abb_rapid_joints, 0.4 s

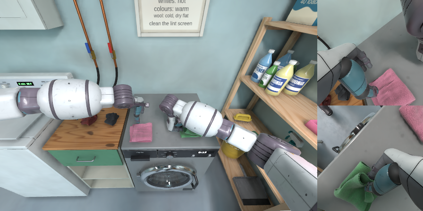R joints 68 29 -68 94 41 -102 -45, 684 -165 886, 24 -79 -57, -1 59 -81, 0, tips 21 41 155, 31 61 154, 6 60 154. L joints 101 47 -101 115 45 -66 76, 683 115 997, 0 0 -100, -100 9 0, 60, tips 21 -18 153, 30 -98 155, 6 -98 155. Torso joints 531. Base. Head 0 40. Camera 159 0 1517, 76 0 -64, 0 -100 0
T_ROB_R: MoveAbsJ [68.4,28.6,-67.6,93.9,40.6,-101.9,-45.1], vmax, fine, tool0;
T_ROB_R: g_MoveTo 0.0;
T_ROB_R: Set_thumb [20.9,41.5,154.6];
T_ROB_R: Set_index [31.1,60.7,154.3];
T_ROB_R: Set_middle [5.8,59.9,153.5];
T_ROB_L: MoveAbsJ [100.5,47.2,-100.6,115.4,44.5,-65.7,76.0], vmax, fine, tool0;
T_ROB_L: g_MoveTo 59.9;
T_ROB_L: Set_thumb [21.0,-18.0,152.8];
T_ROB_L: Set_index [30.2,-98.3,154.5];
T_ROB_L: Set_middle [5.6,-98.2,154.5];
Set_torso [531.5];
Set_base [0.0,0.0,0.0];
Set_head [0.0,40.1];

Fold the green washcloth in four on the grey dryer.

T_ROB_R: MoveAbsJ [68.7,28.3,-67.5,94.3,40.9,-102.6,-44.9], vmax, fine, tool0;
T_ROB_R: g_MoveTo 5.5;
T_ROB_R: Set_thumb [22.0,38.4,152.6];
T_ROB_R: Set_index [30.2,77.7,154.3];
T_ROB_R: Set_middle [5.9,76.0,154.4];
T_ROB_L: MoveAbsJ [99.9,52.1,-100.4,119.1,41.7,-65.3,76.2], vmax, fine, tool0;
T_ROB_L: g_MoveTo 46.2;
T_ROB_L: Set_thumb [22.1,-31.7,151.8];
T_ROB_L: Set_index [29.2,-90.3,153.5];
T_ROB_L: Set_middle [5.7,-94.1,153.5];
